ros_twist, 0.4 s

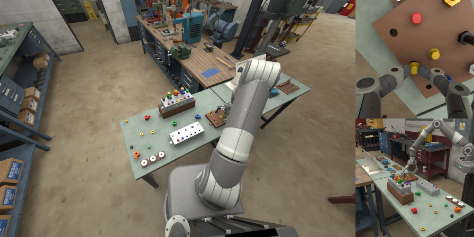R 566 -305 62, 4 -1 -100, 98 -19 4, 9, tips 0 -18 176, 30 119 162, 0 14 178, -30 119 162. Base. Camera 14 149 866, 59 -6 -81, -9 -100 0

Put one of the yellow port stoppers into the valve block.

twist: {linear: {x: -0.034, y: 0.091, z: 0.179}, angular: {x: 0.00, y: -0.01, z: -0.02}}
gripper: {position: 0.000}
thumb: {thumb_x: 0.000, thumb_y: 0.005, thumb_z: -0.002}
index: {index_x: 0.000, index_y: -0.027, index_z: 0.017}
middle: {middle_x: 0.000, middle_y: 0.000, middle_z: 0.000}
ring: {ring_x: 0.000, ring_y: -0.028, ring_z: 0.019}
cmd_vel: {linear: {x: 0.000, y: 0.000}, angular: {z: 0.000}}
